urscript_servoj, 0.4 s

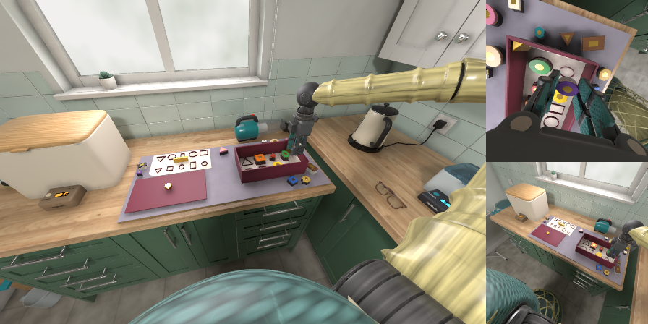R joints 160 62 16 118 -69 -73 -48, 594 -450 137, 0 0 -100, -99 14 0, 36. Torso joints 637. Base. Head -20 42. Camera 128 -30 582, 70 -26 -67, -35 -94 0
servoj([2.7866, 1.0825, 0.2799, 2.0558, -1.2023, -1.2703, -0.8441])
rq_move(174)
set_torso([0.637])
set_base([0.000, 0.000, 0.0000])
set_head([-0.3542, 0.7361])

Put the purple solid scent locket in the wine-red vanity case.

servoj([2.7238, 1.0905, 0.2668, 2.0752, -1.2639, -1.2000, -0.8241])
rq_move(194)
set_base([0.000, 0.000, 0.0002])
